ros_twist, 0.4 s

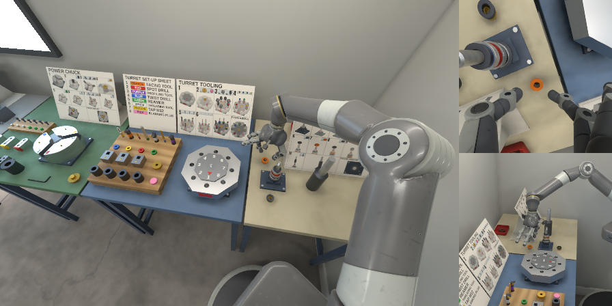R 502 470 945, -1 3 -100, -19 98 3, 49, tips 0 -37 176, 30 124 157, 0 35 178, -30 124 157. Base. Head 46 52. Camera -8 211 1637, 43 44 -79, 72 -70 0

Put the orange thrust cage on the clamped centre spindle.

twist: {linear: {x: 0.010, y: 0.018, z: -0.101}, angular: {x: 0.00, y: 0.00, z: -0.01}}
gripper: {position: 0.050}
thumb: {thumb_x: 0.000, thumb_y: 0.000, thumb_z: 0.000}
index: {index_x: 0.000, index_y: 0.000, index_z: 0.000}
middle: {middle_x: 0.000, middle_y: 0.000, middle_z: 0.000}
ring: {ring_x: 0.000, ring_y: 0.000, ring_z: 0.000}
cmd_vel: {linear: {x: 0.000, y: 0.000}, angular: {z: 0.000}}
head: {pan: 0.00, tilt: 0.00}
